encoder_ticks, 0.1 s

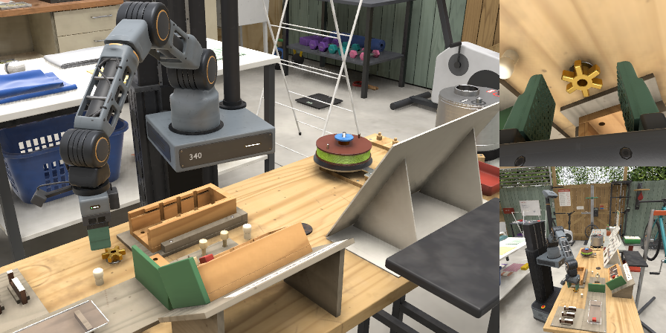R joints 41 52 76 0 52 -126, 479 -365 54, 1 0 -100, -100 9 -1, 58. Torso joints 499. Base. Camera 1476 -488 630, -83 38 -41, 43 90 -2
2516,2635,2918,2051,2634,614,58,499,0,0,2048

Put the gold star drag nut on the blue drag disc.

2512,2637,2923,2051,2627,613,58,499,0,0,2048
